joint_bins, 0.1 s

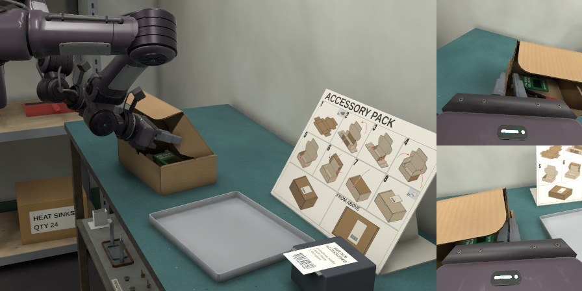R joints 91 26 -126 115 -51 -81 -2, 528 -110 141, 92 -7 -39, -10 -99 -6, 2. L joints 96 34 -131 127 -41 -82 -12, 489 131 156, 91 4 -42, 7 -100 6, 16. Torso joints 781. Base. Camera -169 -1370 660, 51 78 -35, 84 -54 1

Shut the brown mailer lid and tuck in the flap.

128 128 128 128 128 128 128 0 157 130 104 132 149 159 116 131 128 128 128 128
